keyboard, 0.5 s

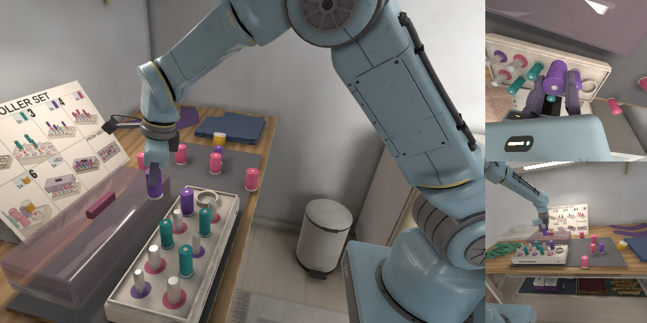R -168 332 514, -17 98 -4, -24 0 97, 31. Base. Camera 523, 4 50 87, 100 -7 0

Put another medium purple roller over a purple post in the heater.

> d10 r9 s115 q10 x30
